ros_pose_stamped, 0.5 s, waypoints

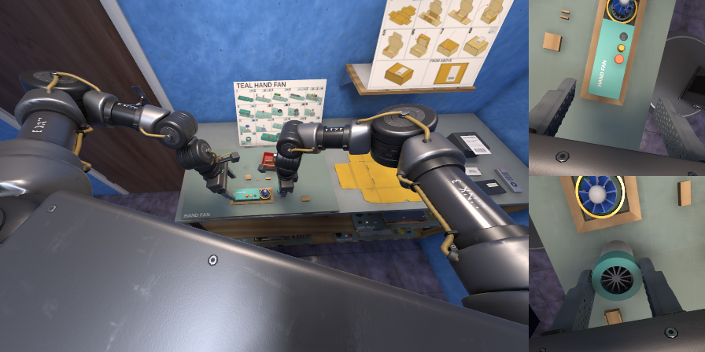R 452 34 73, 0 0 -100, 94 33 0, 45. L 378 216 138, 11 -32 -94, -95 -32 0, 80. Base. Head 15 59. Camera 116 19 721, 50 14 -86, 27 -96 0
right_pose: {position: {x: 0.4517, y: 0.0340, z: 0.0735}, orientation: {x: 0.579, y: 0.816, z: 0.001, w: 0.001}}
right_gripper: {position: 0.0450}
left_pose: {position: {x: 0.3784, y: 0.2158, z: 0.1379}, orientation: {x: 0.801, y: -0.572, z: 0.141, w: 0.102}}
left_gripper: {position: 0.0798}
base: {forward: 0.0000, left: 0.0000, turn_left: 0.000}
head: {pan: 0.270, tilt: 1.028}

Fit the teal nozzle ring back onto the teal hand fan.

right_pose: {position: {x: 0.4439, y: 0.0582, z: 0.1290}, orientation: {x: 0.579, y: 0.815, z: 0.001, w: 0.001}}
right_gripper: {position: 0.0337}
left_pose: {position: {x: 0.3783, y: 0.2156, z: 0.1380}, orientation: {x: 0.801, y: -0.572, z: 0.142, w: 0.102}}
